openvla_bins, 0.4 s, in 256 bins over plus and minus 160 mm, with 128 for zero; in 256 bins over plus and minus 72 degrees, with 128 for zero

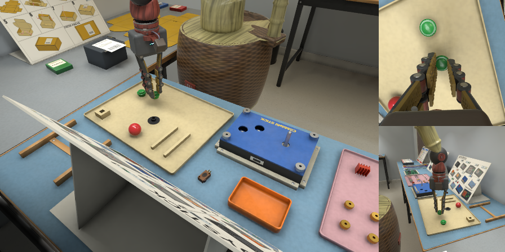R -108 -116 736, 1 75 66, 85 -35 39, 18. Camera 457, -1 -75 -66

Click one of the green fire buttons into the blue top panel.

182 121 80 128 128 128 21
